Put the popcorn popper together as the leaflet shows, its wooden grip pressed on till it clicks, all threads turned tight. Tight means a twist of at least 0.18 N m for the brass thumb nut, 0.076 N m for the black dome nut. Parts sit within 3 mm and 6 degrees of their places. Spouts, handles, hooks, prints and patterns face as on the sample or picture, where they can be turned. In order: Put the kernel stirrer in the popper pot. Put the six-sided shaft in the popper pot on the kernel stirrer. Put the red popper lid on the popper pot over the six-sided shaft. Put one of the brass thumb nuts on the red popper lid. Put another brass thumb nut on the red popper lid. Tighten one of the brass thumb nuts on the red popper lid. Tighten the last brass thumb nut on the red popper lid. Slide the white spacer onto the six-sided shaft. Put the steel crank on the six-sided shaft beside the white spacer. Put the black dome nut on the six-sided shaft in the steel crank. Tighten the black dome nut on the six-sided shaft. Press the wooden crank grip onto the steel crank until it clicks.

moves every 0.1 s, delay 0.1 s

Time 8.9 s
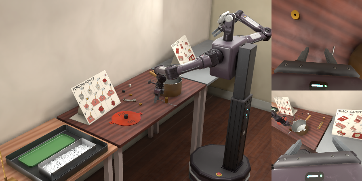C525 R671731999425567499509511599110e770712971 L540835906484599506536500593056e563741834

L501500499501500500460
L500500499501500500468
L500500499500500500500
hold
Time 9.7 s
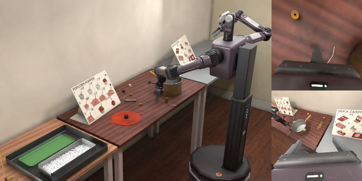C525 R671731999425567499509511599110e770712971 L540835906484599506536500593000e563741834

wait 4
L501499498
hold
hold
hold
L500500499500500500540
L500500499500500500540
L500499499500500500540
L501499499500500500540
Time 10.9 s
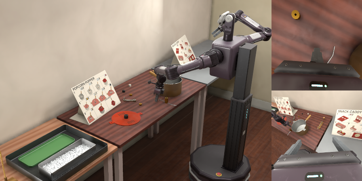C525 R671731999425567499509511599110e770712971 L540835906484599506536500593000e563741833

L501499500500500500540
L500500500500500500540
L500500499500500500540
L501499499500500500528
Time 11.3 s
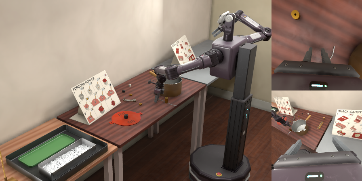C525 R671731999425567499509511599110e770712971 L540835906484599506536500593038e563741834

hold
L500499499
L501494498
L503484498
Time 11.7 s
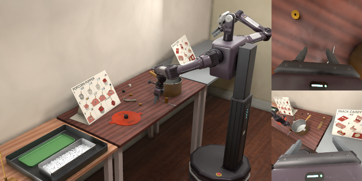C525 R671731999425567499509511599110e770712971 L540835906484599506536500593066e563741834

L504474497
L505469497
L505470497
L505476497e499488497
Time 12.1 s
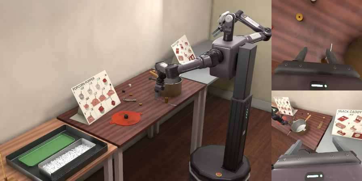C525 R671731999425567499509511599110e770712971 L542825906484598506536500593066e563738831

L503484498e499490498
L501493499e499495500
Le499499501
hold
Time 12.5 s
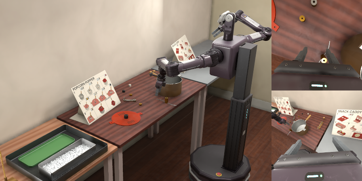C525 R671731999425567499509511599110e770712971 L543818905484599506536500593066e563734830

hold
L511501501
L523503503e498497503
L531505504e497495506
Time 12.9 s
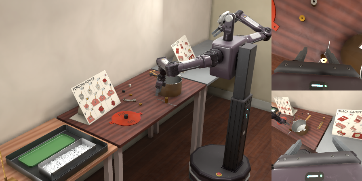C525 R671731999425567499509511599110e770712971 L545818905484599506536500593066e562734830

L534507505
L533512505
L528517505
L515523504501500500500
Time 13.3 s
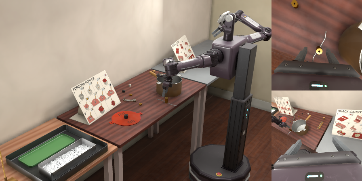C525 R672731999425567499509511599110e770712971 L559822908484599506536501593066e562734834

L503528501
L497525500
L497518500
L499509500
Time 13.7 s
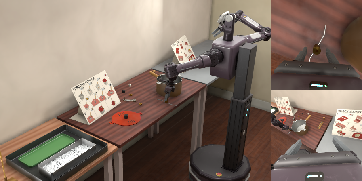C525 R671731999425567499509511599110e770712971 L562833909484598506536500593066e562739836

L500502499
hold
L500499498500499500460
L500499499500500500460
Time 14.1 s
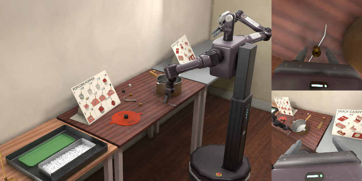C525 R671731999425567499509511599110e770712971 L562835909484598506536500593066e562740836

L500499499500500500460
L500500499
L500500499500500500460
L500500499500500500460
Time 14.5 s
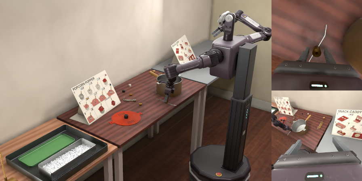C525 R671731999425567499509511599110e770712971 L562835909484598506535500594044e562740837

L500499499500500500470
hold
hold
hold
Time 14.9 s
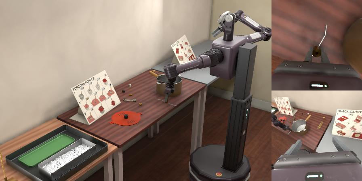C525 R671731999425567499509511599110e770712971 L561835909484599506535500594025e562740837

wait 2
L501489499
L501477499500502500500
L500466499500506500500
L500460499499511499500e497478497
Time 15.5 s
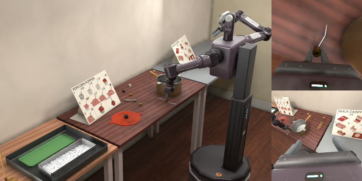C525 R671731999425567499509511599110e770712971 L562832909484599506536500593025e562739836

L501460499499515499500e496468497
L501462499499517499500e498467499
L501464500499518498500e499470498
L501465501499518498500e501470499
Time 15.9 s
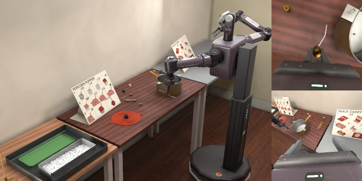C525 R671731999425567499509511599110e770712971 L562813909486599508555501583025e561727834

Re499500501 L502468503499518499500e500471502
L502471507499518499500e501471507
L503476511499519499500e501471512
L503481514500518499500e501479513
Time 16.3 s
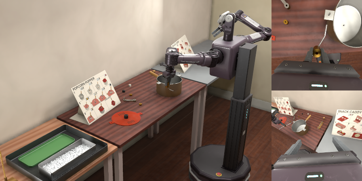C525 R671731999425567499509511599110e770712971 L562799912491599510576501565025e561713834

L504486519500518500500
L505490523501518500500
L505494526501518499500
L505498529501518499500
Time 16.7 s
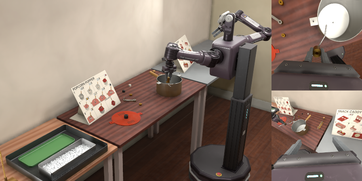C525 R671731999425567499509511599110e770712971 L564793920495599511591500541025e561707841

L506502533501518500500
L507503535501518500500
L507503534501518500500
L506503534502518500500
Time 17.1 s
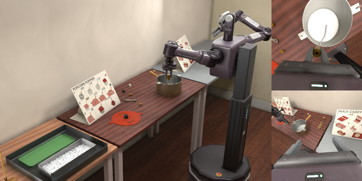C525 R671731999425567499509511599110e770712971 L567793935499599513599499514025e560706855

L506503534502518500500
L506504533502518500500e506498532
L506503532502517501500e507501532
L505502529503515501500e506506527
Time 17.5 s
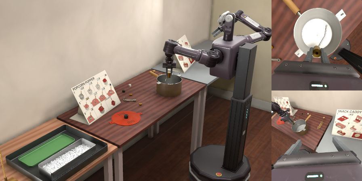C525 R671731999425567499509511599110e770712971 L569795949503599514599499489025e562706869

L505502520502511500500
L503501513501507500500
L501499506501503500500
L500499500501501500500
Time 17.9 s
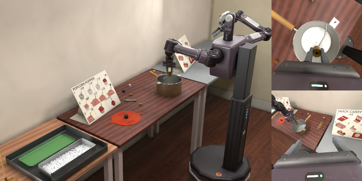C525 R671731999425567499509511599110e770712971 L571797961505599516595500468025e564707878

hold
hold
L501509498
L501519498499500500500
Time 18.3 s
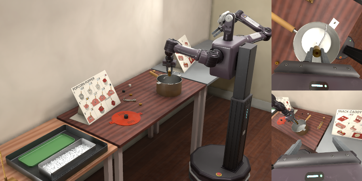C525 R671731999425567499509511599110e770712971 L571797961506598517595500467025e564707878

L501528498
L500534498500501500500
L500537498500501500500
L500537498
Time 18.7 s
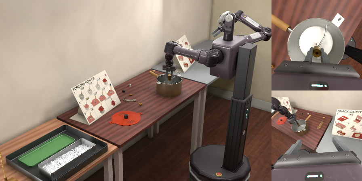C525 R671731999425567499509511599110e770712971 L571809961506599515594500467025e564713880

L501538498
L501536499
L500531499
L500524499
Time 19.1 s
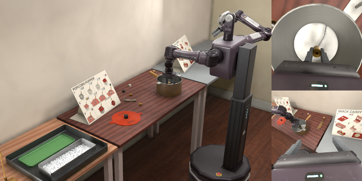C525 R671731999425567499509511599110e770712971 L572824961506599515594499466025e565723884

L500516498
L500510498
hold
hold
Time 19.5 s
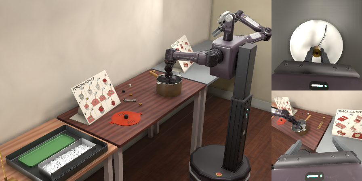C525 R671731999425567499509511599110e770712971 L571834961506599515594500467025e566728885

hold
L501500499500500500523
hold
hold
hold
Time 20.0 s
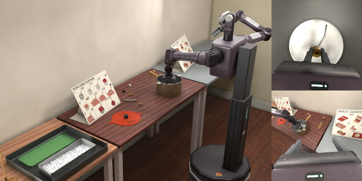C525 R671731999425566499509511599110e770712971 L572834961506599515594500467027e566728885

L500499499
hold
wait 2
R490500498500501499460 L500489498
R478501499500503498460 L499479497
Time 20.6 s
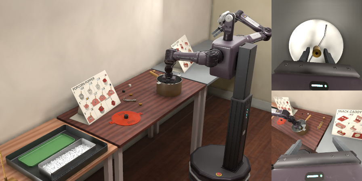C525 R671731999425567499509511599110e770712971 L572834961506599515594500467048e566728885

R467506499500504498460 L496471494
R460513499500505497500 L494466491
R459522499500506497460 L490460487
R462530499500507497460 L487458484
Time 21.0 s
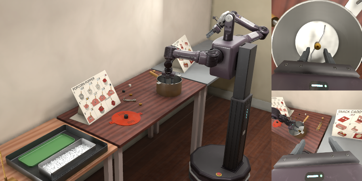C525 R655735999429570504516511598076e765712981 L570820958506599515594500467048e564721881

R465534499501507497463 L485457482
R466537500501506497500 L485457481e498474480
R467539500500506497500 L483459479
R467539500500507497500 L480463476
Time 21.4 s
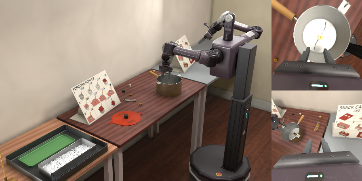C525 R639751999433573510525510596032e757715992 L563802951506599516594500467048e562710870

R467539500501507497500 L476469473
R467538499501507497500 L473476470
R467538499501507497500 L473485469
R468538500501506497500 L476492471
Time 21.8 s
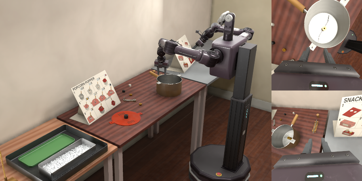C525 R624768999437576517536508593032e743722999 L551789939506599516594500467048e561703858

R468539501501506497500 L481496478
R467539500501507497500 L487498485
R467538500501507497500e456524511 L494500492
R468538500501506497500e456522507
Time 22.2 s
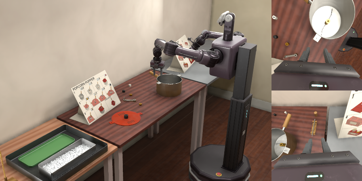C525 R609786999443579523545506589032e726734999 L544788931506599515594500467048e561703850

R468537501501507498500e458521504
R468538501501507498500e458522500
R467537500501507498500
R468537500501506498500
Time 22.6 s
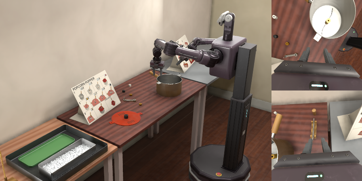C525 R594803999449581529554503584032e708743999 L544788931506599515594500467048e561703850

R471535500501506498500
R474530501501505498500
R480522501501504499500
R488514501501503500500
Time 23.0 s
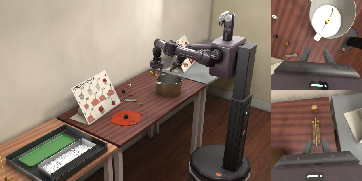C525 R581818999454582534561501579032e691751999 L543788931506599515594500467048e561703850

R495506500
R500501500
hold
hold
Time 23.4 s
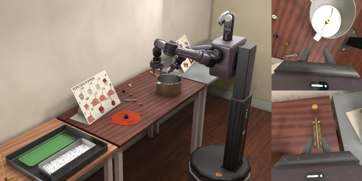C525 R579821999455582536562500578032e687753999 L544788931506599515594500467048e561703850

hold
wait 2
R501498499
hold
hold
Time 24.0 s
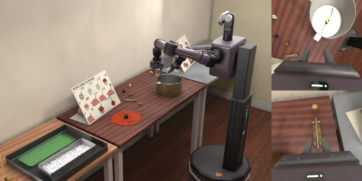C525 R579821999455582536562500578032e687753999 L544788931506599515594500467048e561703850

hold
R497508504
R492518509500500499500
R489524511
R487525511
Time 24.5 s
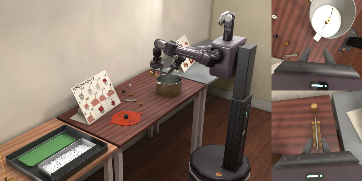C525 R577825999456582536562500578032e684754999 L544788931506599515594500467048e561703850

R489522509
R492515506
R497507503
hold
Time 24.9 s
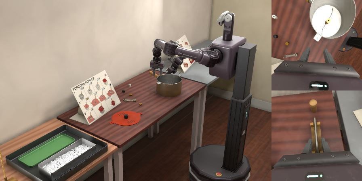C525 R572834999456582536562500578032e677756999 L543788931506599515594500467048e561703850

hold
R502499499500499500468
R501499499
hold
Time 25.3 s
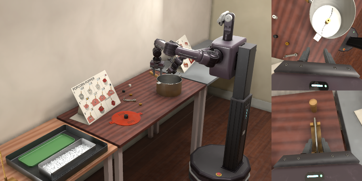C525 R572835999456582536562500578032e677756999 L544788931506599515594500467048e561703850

hold
hold
hold
hold
